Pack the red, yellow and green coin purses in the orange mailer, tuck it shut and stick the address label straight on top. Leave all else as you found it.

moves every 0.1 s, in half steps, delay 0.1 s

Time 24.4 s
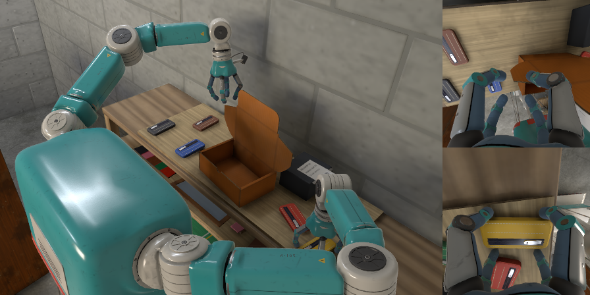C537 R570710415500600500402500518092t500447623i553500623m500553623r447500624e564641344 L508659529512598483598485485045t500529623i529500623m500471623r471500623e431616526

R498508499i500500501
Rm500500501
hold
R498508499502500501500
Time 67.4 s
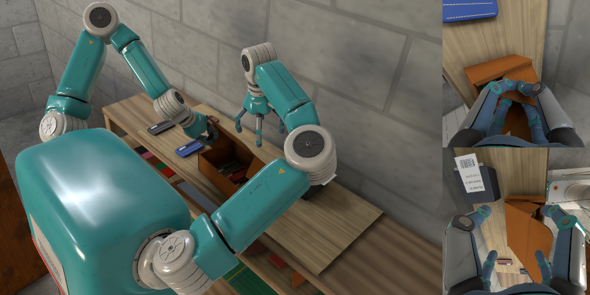C537 R528651472511599508402510515099t500444624i557500623m500556623r443500623e541616403 L498681500556576534506456590002t500507623i507500623m500491624r491500623e420596515

R448506564 Li483503489r515503492
R466504542 Li483503489r515503492
R484502520 Li483503489r515503492
Li483503489r515503492
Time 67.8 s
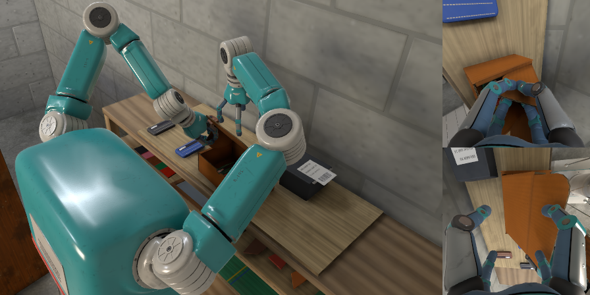C537 R518653484511599508402510515099t500444624i557500623m500557623r443500623e532616412 L498681500556576534506456590002t500507623i507500623m500491624r491500623e420596515

Li483503489r515503492
Li483503489r515503492
Lt500490495i487502492m500513493r511503494
R495498496 Lt500497498i495501497m500505497r504501498
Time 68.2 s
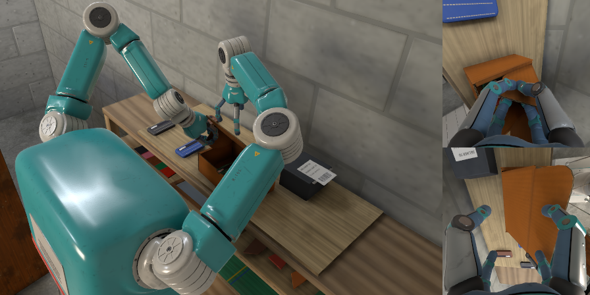C537 R518653484511599508402510515099t500444624i557500623m500557623r443500623e533616412 L498681500556576533506456590002t500507624i507500623m500491624r491500623e420596515

R494500495 Lt500501500i501500500m500499500r499500500
R495502493 Lt500502500i502500500m500498500r498500500
R495502493 Lt500503500i503500500m500497500r497500500
R492502494500498500500 L495498496t500504500i504500500m500496500r496500500
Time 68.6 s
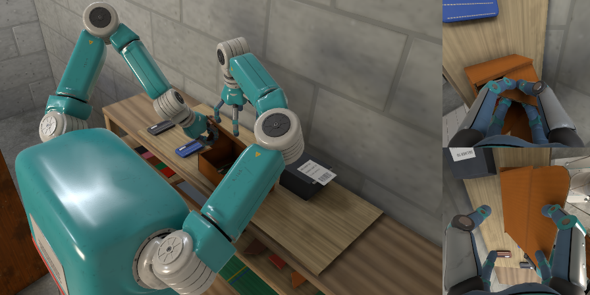C537 R517654483511599508402510515099t500444624i557500623m500557623r443500623e533616412 L498681500556576533506456590006t500509624i509500623m500489624r489500624e420596515

R492502494 L489492491t500513499i513500499m500488499r488500499e495506509
L481484485t500513499i513500499m500488499r490500499e489508514
L475478483t500508500i509500500m500492500r493500500e478500508
L464474491492500504500t500502500i504500501m500497500e454494509
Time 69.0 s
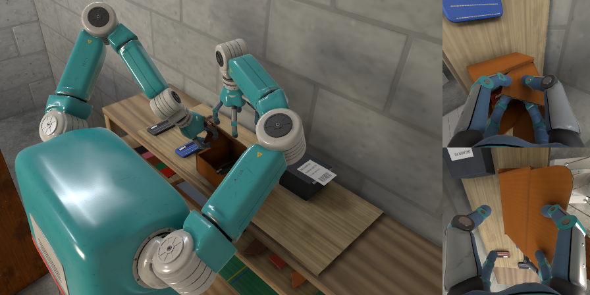C537 R517654483511599508401510514099t500444624i556500623m500557623r443500623e534616411 L494679498555577533506457590030t500522623i521500622m500479623r479500623e418596517

L455474505482502506500e425500519
L448480530467504512500
L451490551453504516500i499500500
L477510554446506518500
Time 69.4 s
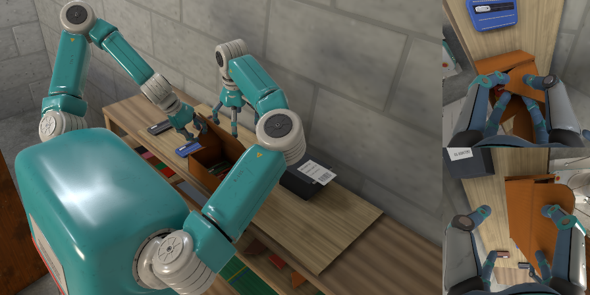C537 R516654483511599508401510514099t500444624i556500623m500557623r443500623e534616411 L484675503549586513511479597030t500522623i522500623m500478623r477500623e397601524

L507532549444506519500r502500500
L535550539445506520500
L547560531450506521500
L542552518461506517500r501500499
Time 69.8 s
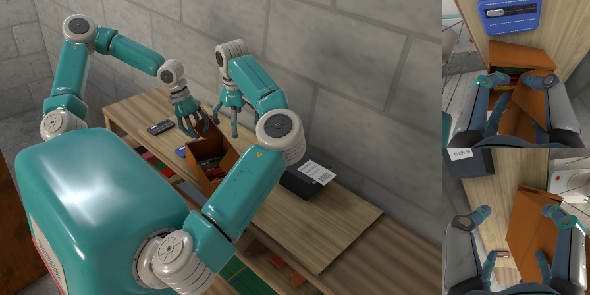C537 R516654483511599509402510514099t500444624i557500623m500557623r443500623e534616411 L489685511535590475515521597031t500522623i522500623m500478623r478500623e402614533

L528538510473504511500
L516522503487502507500
hold
Lt500499500i503500501
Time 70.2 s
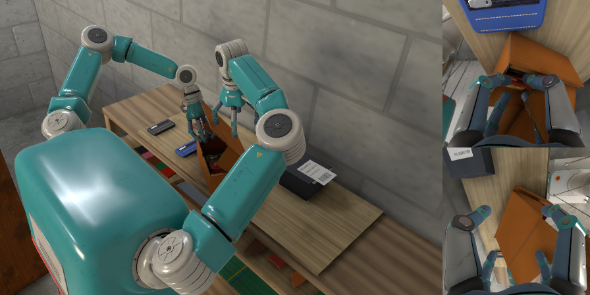C537 R516654482511599509402510514099t500444624i557500623m500557623r443500623e534616411 L493689513531588464515532593031t500522623i519500622m500478623r479500623e408620535

hold
Lt500499500i504500501r500500501
hold
Li505500501
R502498501 Li505500502
Lr499500500
Lt500499499i506500502
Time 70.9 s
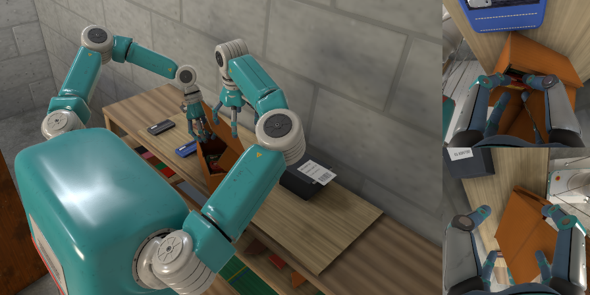C537 R516654483511599509402510514099t500444624i557500623m500557623r443500623e534616411 L493689513531588464515532593030t500521623i520500622m500478623r478500624e408620535

Li506500502
hold
L497508495t500508500i516500502m500492500r491500499
L498508490t500519500i527500501m500483500r481500499
L498510483499502504500t500529499i540500499m500476500r470500498
L496514473499504504500t500529499i548500496m500477500r468500497
